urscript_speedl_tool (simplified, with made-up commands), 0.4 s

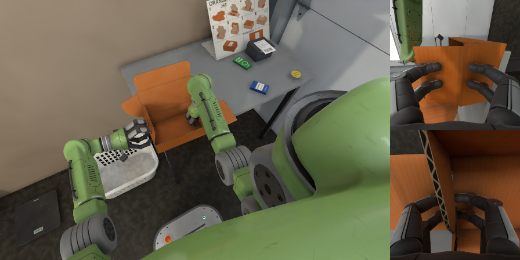R 16 722 474, -1 100 4, -91 1 -41, 0, tips 19 -8 127, 18 5 126, -18 6 128, -18 -7 128. L -178 624 356, 89 21 41, -19 98 -9, 45, tips 18 31 130, 18 -31 131, -18 -31 130, -18 32 131. Base. Camera 1518, 0 86 51, 100 0 0

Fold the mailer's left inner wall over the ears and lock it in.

right: speedl(in_tool([0.000, 0.000, 0.000, 0.00, 0.00, 0.00]), a=5)
right: rq_move(255)
right: set_thumb([0.000, 0.000, 0.000])
right: set_index([0.000, 0.000, 0.000])
right: set_middle([0.000, 0.000, 0.000])
right: set_ring([0.000, 0.000, 0.000])
left: speedl(in_tool([0.002, 0.011, 0.021, -0.73, 0.00, 0.00]), a=5)
left: rq_move(162)
left: set_thumb([0.000, 0.000, 0.000])
left: set_index([0.000, 0.000, 0.000])
left: set_middle([0.000, 0.000, 0.000])
left: set_ring([0.000, -0.003, -0.001])
set_base([0.000, 0.000, 0.000])
